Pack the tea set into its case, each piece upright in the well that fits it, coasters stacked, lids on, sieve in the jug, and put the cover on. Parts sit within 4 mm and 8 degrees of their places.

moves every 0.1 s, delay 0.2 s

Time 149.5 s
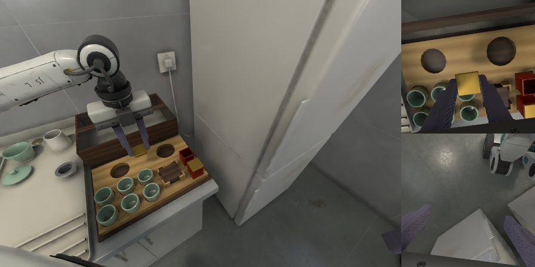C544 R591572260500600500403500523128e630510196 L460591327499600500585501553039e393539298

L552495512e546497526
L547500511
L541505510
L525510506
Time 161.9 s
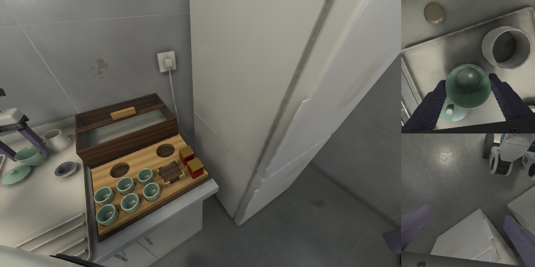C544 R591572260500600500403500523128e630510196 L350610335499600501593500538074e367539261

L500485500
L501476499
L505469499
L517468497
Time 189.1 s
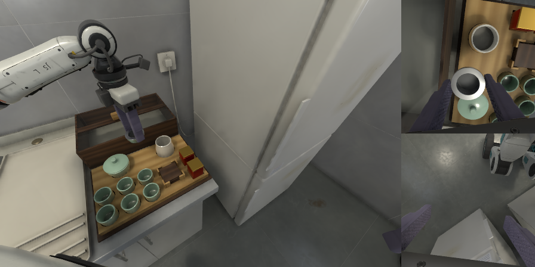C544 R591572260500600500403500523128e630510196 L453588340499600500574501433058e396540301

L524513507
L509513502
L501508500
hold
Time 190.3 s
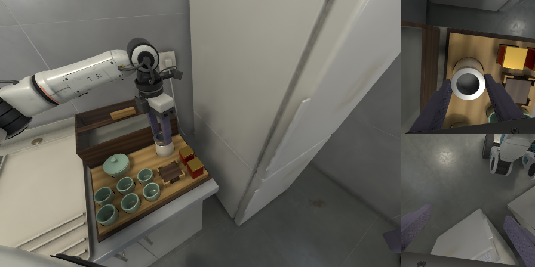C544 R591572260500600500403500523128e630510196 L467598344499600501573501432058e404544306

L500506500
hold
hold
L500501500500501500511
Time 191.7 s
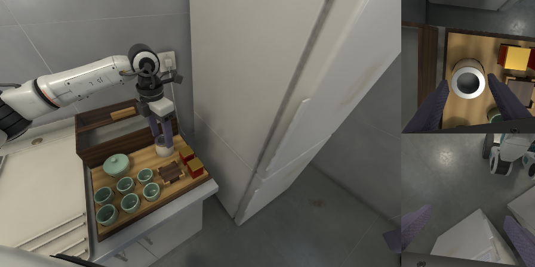C544 R591572260500600500403500523128e630510196 L467598344499600501573501431069e404543306

L465483525499506500500
L460488529500507500500
L457490530500508500500
L456492530500508500500
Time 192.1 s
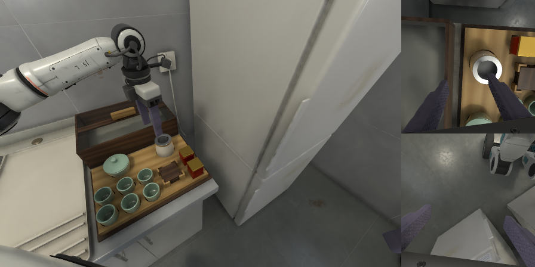C544 R591572260500600500403500523128e630510196 L455590353500600500568500426059e400540304

L456493530501507500500
L459494529501507500500
L463495527501507501500
L470497522501505501500
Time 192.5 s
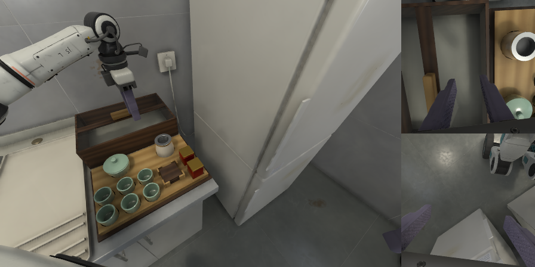C544 R591572260500600500403500523128e630510196 L436586366501600499559499419042e399537303

L480498515501503501500
L490499508501502501500
L496499503
hold
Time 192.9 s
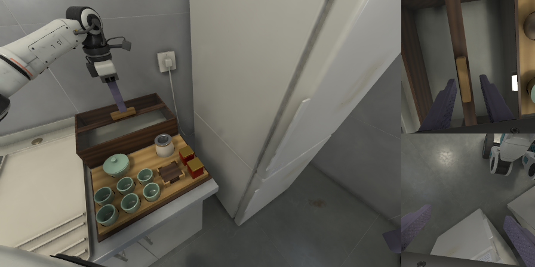C544 R591572260500600500403500523128e630510196 L424585374500600499553499415042e402535305

L500500500500500500500
hold
hold
L501505500
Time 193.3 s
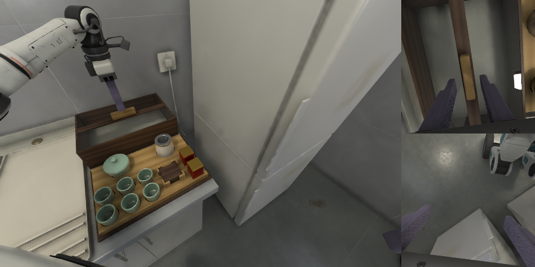C544 R591572260500600500403500523128e630510196 L424585374500600500553500415042e402535305

L501511501
L500517501
L499520500
L500518500
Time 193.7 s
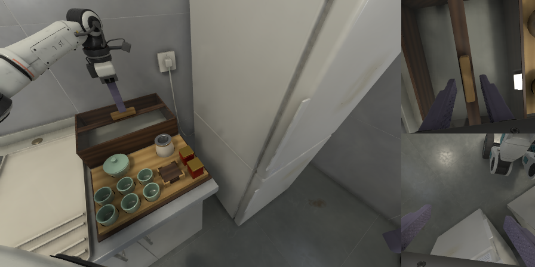C544 R591572260500600500403500523128e630510196 L424588374500600500552500415042e401537305

L500514500501500500460
L500508500501500500460
L500503500500500500460
hold
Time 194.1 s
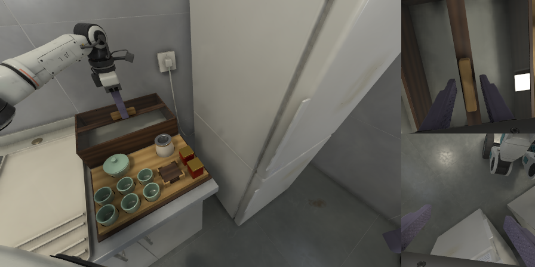C544 R591572260500600500403500523128e630510196 L424595374500600500553500415042e400540304

hold
L500500500500500500479
hold
hold
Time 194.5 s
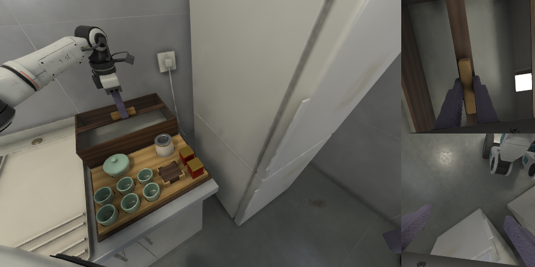C544 R591572260500600500403500523128e630510196 L424595374500600500553500415018e400540304

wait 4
L500496500
L500491500
L500480500
L501469500
L502460499
L503459495
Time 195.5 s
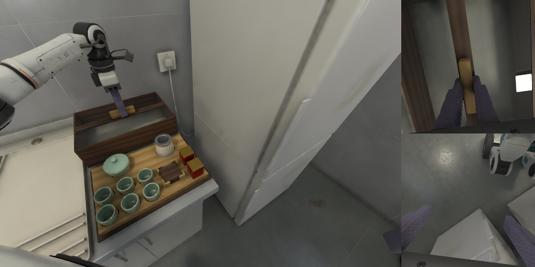C544 R591572260500600500403500523128e630510196 L424590374500600500553500415018e402537304

L508463487
L514470479e490487492
L518481471e483486487
L522491465e481489485
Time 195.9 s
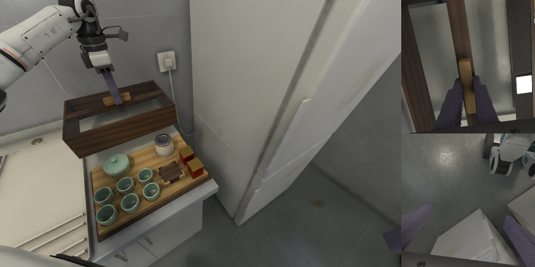C544 R591572260500600500403500523128e630510196 L426575370500600500553500415018e400531303

L524497462e484496488
L524498462e486495488
L524498461e489495490
L524498461e492498493
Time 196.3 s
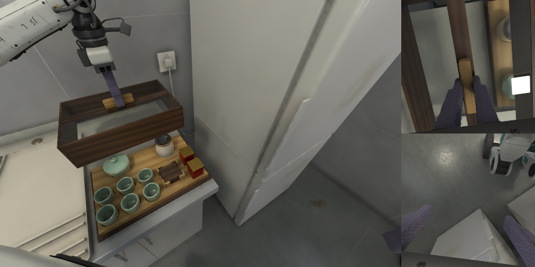C544 R591572260500600500403500523128e630510196 L436572356500600501553501415018e393528297

L525497462e494500495
L525498462e497498497
L524498462
L523497463
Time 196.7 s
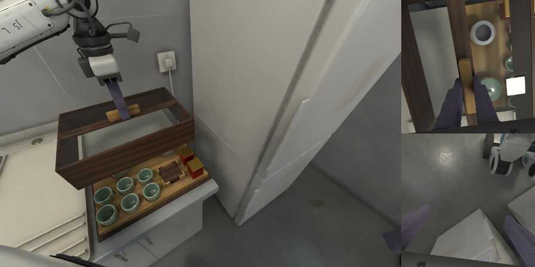C544 R591572260500600500403500523128e630510196 L446572339500600501553501415018e390527295

L521497468
L517498474
L512498482
L508498489
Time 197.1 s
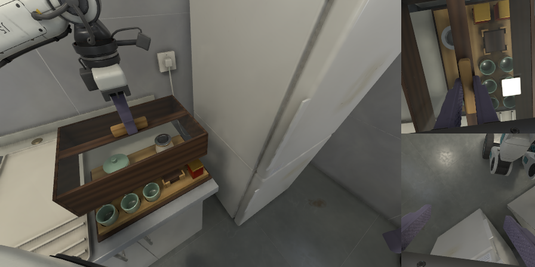C544 R591572260500600500403500523128e630510196 L456572325500600501553501415018e390526295

L504498495
hold
hold
hold
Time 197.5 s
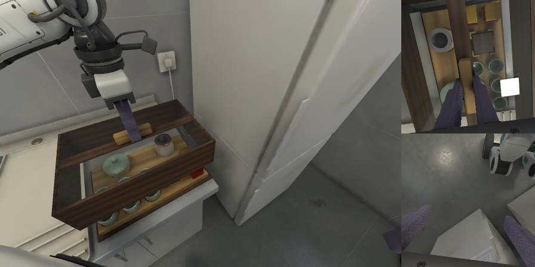C544 R591572260500600500403500523128e630510196 L458572321500600500552500415018e391526295

L499503499
L499511498
L499519498
L500525499
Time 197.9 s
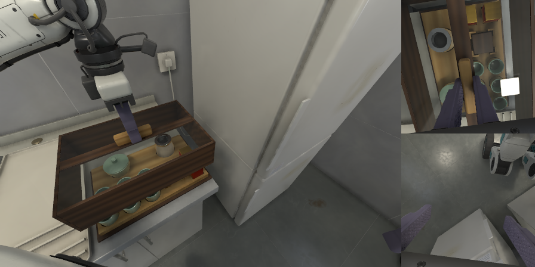C544 R591572260500600500403500523128e630510196 L458574320500600500553500415018e390527295

L500527500
L500526500
L500520499
L500514499
